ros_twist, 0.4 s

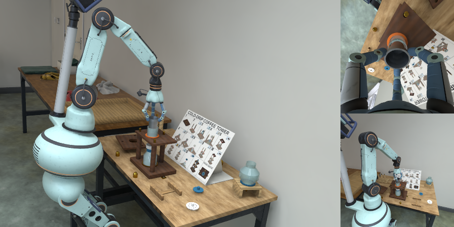R 290 -129 287, 1 0 -100, 100 10 1, 52, tips 0 -33 146, 29 17 146, -30 17 146. Base. Camera -547 -1575 839, 52 80 -30, 85 -52 9

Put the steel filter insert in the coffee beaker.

twist: {linear: {x: -0.001, y: 0.000, z: -0.067}, angular: {x: 0.00, y: 0.00, z: 0.00}}
gripper: {position: 0.037}
thumb: {thumb_x: 0.000, thumb_y: 0.000, thumb_z: 0.000}
index: {index_x: 0.000, index_y: 0.000, index_z: 0.000}
middle: {middle_x: 0.000, middle_y: 0.000, middle_z: 0.000}
cmd_vel: {linear: {x: 0.000, y: 0.000}, angular: {z: 0.000}}
